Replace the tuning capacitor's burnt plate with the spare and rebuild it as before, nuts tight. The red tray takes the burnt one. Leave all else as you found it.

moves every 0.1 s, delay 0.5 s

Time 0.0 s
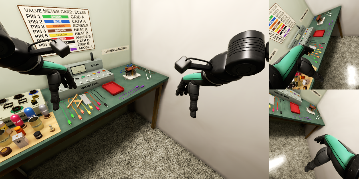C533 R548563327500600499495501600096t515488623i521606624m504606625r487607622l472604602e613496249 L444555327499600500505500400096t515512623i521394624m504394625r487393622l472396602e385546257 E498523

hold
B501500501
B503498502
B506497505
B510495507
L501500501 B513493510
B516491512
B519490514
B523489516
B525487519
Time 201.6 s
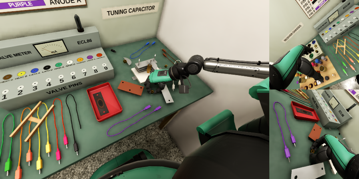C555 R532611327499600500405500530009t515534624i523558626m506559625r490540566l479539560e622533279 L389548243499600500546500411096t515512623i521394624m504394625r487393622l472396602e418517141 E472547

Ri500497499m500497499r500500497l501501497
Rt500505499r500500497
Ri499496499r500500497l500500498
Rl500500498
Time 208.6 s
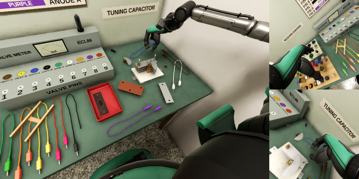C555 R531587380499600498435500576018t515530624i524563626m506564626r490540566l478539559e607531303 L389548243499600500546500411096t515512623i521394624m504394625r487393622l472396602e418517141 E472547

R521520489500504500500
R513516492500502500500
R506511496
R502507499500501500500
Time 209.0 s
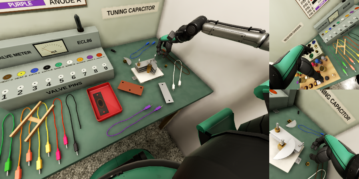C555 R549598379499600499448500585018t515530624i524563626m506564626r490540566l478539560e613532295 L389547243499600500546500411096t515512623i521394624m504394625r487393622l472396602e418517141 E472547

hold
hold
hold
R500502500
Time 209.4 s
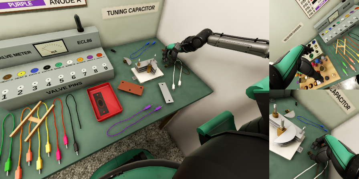C555 R557605375499600499453500588018t515530624i524563626m506564626r490540566l478539560e617533289 L389547243499600500546500411096t515512623i521394624m504394625r487393622l472396602e418517141 E472547

R500506500
R500510500
R500510500t500502500i500496500m500497500
R500509500t500505500i500494500m500494500
R500506500i500494500
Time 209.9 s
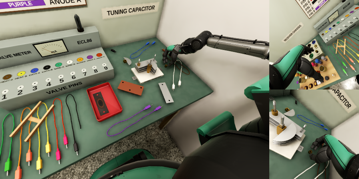C555 R557607375499600499454500589018t515530624i524563626m506564626r490540566l478539560e617533289 L389547243499600500546500411096t515512623i521394624m504394625r487393622l472396602e418517141 E472547

R500503500t500504500i500493500m500494500
Ri500493500m500494500
Ri500498499m500499499
Rt501507498i499498498m500498498r500500499l501501498
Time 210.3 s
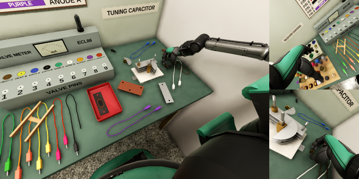C555 R557610375499600499454500589015t515531624i524561626m506562626r490540566l478539560e617533290 L389547243499600500546500411096t515512623i521394624m504394625r487393622l472396602e418517141 E472547

Rt501509497r500500497
Rt501509498i499496499m499496499l501500497
Rr500500497l500500497
Rr500500497
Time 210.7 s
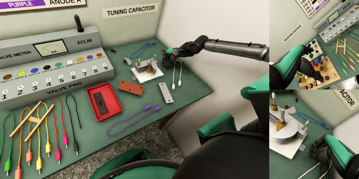C555 R557611376499600499454500589007t515533625i524555627m507556626r490540566l478539560e617533291 L389547243499600500546500411096t515512623i521394624m504394625r487393622l472396602e418517141 E472547

hold
Rr500500497l501501498
hold
hold
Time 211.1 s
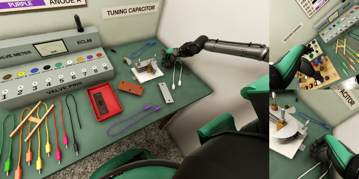C555 R557612375499600499454500589006t515535624i524556626m506557626r490540563l479539557e617533291 L389547243499600500546500411096t515512623i521394624m504394625r487393622l472396602e418517141 E472547

R500495500r500501499l500501499
R500490500
R499481500500499500500
R496474499
R490465498500497500500
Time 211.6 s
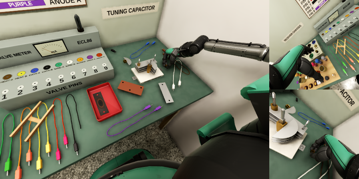C555 R557612375499600499454500589006t515535625i524555626m506557626r490540559l479540554e617533291 L389547243499600500546500411096t515512623i521394624m504394625r487393622l472396602e418517141 E472547

R483460496500495500500
R475459495500493500500
R470462494500492500500
R467469494500491500500
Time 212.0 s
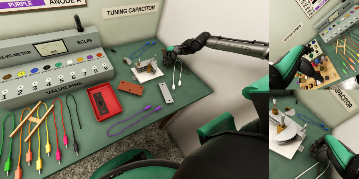C555 R557607375499600499453500588006t515535625i524555626m506557626r490541559l479541553e617533289 L389547243499600500546500411096t515512623i521394624m504394625r487393622l472396602e418517141 E472547

R468478494500492500500
R474490495500493500500
R481499496499495501500
R489504498499497501500
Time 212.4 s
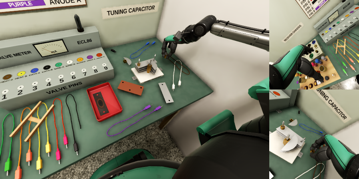C555 R549591374499600499447500585006t515535625i524555626m506557626r490541559l479541553e618532289 L389547243499600500546500411096t515512623i521394624m504394625r487393622l472396602e418517141 E472547

R495505499
R499504500
hold
hold
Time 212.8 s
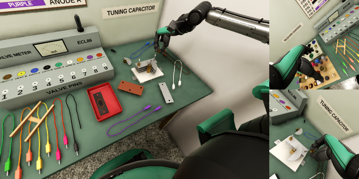C555 R538584371500600500438500578006t515535625i524555626m506557626r490541559l479541553e615531293 L389548243499600500546500411096t515512623i521394624m504394625r487393622l472396602e418517141 E472547

hold
R500502501500500499500
R500504501
R500505501
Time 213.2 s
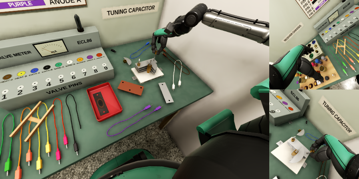C555 R536585371499600499437500577006t515535625i524555626m506557626r490541559l479541553e614532295 L389547243499600500546500411096t515512623i521394624m504394625r487393622l472396602e418517141 E472547

R500505500500500499500
R500504500
R500505500
R500510500
R500516500
R500520500
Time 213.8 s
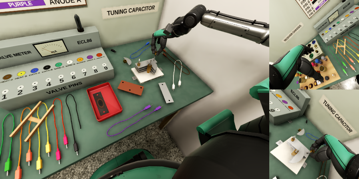C555 R536587371500600499437501577006t515535625i524555626m506557626r490541559l479541553e613532295 L389547243499600500546500411096t515512623i521394624m504394625r487393622l472396602e418517141 E472547

R500519500
R500513500t500507497i499495498r500501499
R500506500
hold
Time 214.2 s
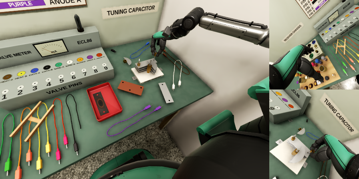C555 R536589371501600499437501577006t515535625i524555626m506557626r490541559l479541553e613532296 L389547243499600500546500411096t515512623i521394624m504394625r487393622l472396602e418517141 E472547

R500500499
hold
hold
hold
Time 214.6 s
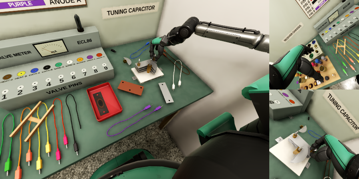C555 R535597371500600499437501577006t515535625i524555626m506557626r490541559l479541553e613533296 L389547243499600500546500411096t515512623i521394624m504394625r487393622l472396602e418517141 E472547

R500501500t500504499i499498499m500498499
Rt500499500i500499500m500499500
Ri500501500m500501500
R500499500t500499500i500502500m500502500
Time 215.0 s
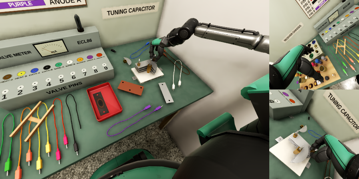C555 R535597371500600499437501577005t514535624i524555626m506557626r490542558l479541553e613533296 L389547243499600500546500411096t515512623i521394624m504394625r487393622l472396602e418517141 E472547

Rt500498500i500503500m500503500
Rt500497500i500503500m500503500
Rt500496500i500507500m500505500r500500502l500499502
Rt501498500r500500504l500499504
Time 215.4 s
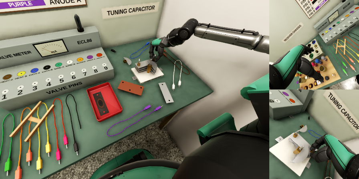C555 R535597371500600499437501577007t514534624i524555626m506557626r490542558l479541553e613533297 L389547243499600500546500411096t515512623i521394624m504394625r487393622l472396602e418517141 E472547

Rt501500500r500499504
R500497500i500501499r499500503
R500493500l500500502
R500486500m501500499r500500502
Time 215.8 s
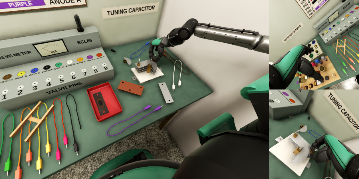C555 R535597371500600499437501577012t514532624i524558626m506560626r490542558l479541553e612533297 L389547243499600500546500411096t515512623i521394624m504394625r487393622l472396602e418517141 E472547

R500479500r500500502
R500476500i500500501
R501479500r500499501l501499501
R500483500r500499501
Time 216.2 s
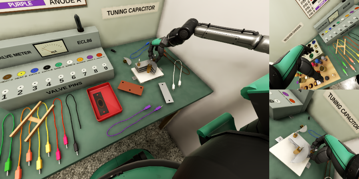C555 R535597371500600499437501577018t515530624i524564625m506564626r490541562l478540557e613533297 L389547243499600500546500411096t515512623i521394624m504394625r487393622l472396602e418517141 E472547

R500489500
R500493500r500500501
Rr500500501
hold
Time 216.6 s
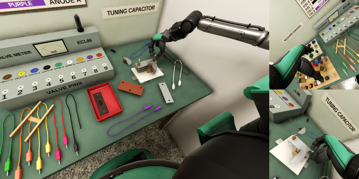C555 R535590371500600499437501577018t515530624i524564625m507564625r490541564l478540558e613532296 L389547243499600500546500411096t515512623i521394624m504394625r487393622l472396602e418517141 E472547

hold
hold
hold
R500501500
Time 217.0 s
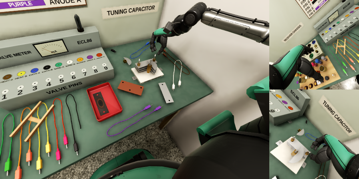C555 R536585371501600499437501577018t515530624i524563626m507564625r490540565l479539559e613532295 L389547243499600500546500411096t515512623i521394624m504394625r487393622l472396602e418517141 E472547

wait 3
Rt500499500i500502500m500499500
Rt500490502i499512502m499493496
Rt500475502i496527502m498482477
Rt500464500i493535499m499481461
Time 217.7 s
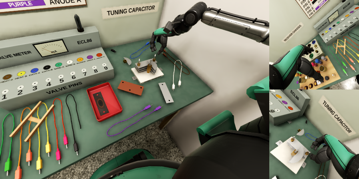C555 R536585371501600499437501577018t515530624i524563626m507564625r490540566l479539559e613532295 L389547243499600500546500411096t515512623i521394624m504394625r487393622l472396602e418517141 E472547

Rt500467497i494529496m500489458
Rm501500476
Ri497506498m501499491
Rm500500496
hold
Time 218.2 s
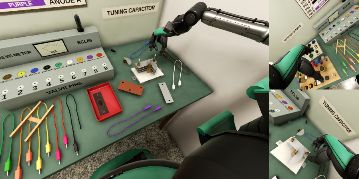C555 R536585371501600499437501577036t515514626i522583628m505549610r490540566l479539559e613532295 L389547243499600500546500411096t515512623i521394624m504394625r487393622l472396602e418517141 E472547

R500498498500499500500t500505501i499493501
R499495495500497501500t500511502i499489502
R498494489499494501500t500513501i500488501
R498496482499490501500t500512499i500488494
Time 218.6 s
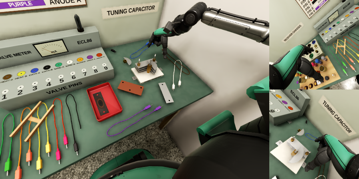C555 R536585371500600499437501577070t515488623i516604624m506543578r490540566l479539559e613532295 L389547243499600500546500411096t515512623i521394624m504394625r487393622l472396602e418517141 E472547

R498501476499487501500t500510493i500489490
R499505471499484502500t500511486i501489483
R500508469498482502500t501511484i501491487
R501510468498481501500t500505491i501497493
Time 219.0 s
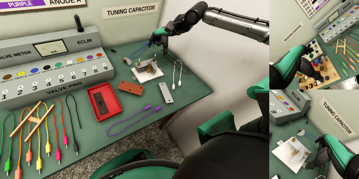C555 R535584370500600499434501576059t515495625i515596625m506544575r490540566l479539559e614531295 L389547243499600500546500411096t515512623i521394624m504394625r487393622l472396602e418517141 E472547

R502512468498481501500t500504495i500501500
R504513469497481501500t500503498i500498499m501500498r500500499
R507513470497481501500t500501498i500498499m501500500r500499500
R508514470497481501500t500501500i500499499r500500499
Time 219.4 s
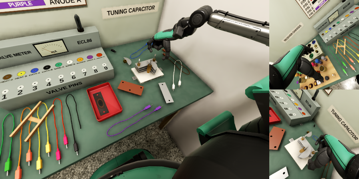C555 R535585360498600497421500562035t515511615i516580612m506544575r490540566l479539559e617531291 L389547243499600500546500411096t515512623i521394624m504394625r487393622l472396602e418517141 E472547

R510515471498482501500t500501499i500500501m500500501r500500501e506502488
R511516471498482501500i500500501e505504489
R513516472498481501500i500499500
R514518472497481500500
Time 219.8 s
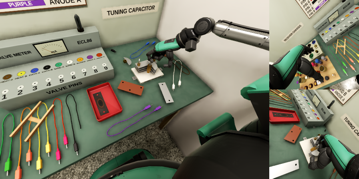C555 R536589347498600494408501539028t516517607i516577608m506544574r490540566l479539559e620531285 L389547243499600500546500411096t515512623i521394624m504394625r487393622l472396602e418517141 E472547

R516520473497482500500
R516520475497483500500
R515519479498485500500
R512517483498488500500
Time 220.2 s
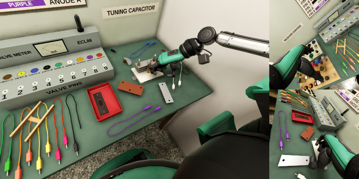C555 R540596335499600491401500514027t516518606i516577608m506544575r490540566l479539559e622531280 L389548243499600500546500411096t515512623i521394624m504394625r487393622l472396602e418517141 E472547

R509514489499492499500
R505510494499496499500
R502506498500498500500
R501503499
